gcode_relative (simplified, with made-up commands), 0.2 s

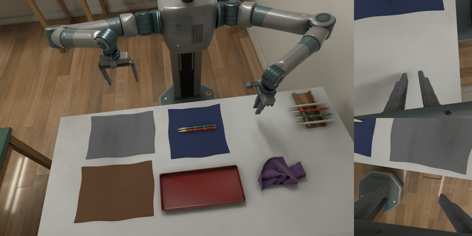R 363 -375 1072, 0 0 -100, 0 -100 0, 128. L 557 291 949, 0 0 -100, -100 1 0, 26. Base. Camera 1136 -133 1934, -51 1 -86, 11 99 -6

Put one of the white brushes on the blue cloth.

T2 G91 G1 X-5.2 Y46.0 Z0.9
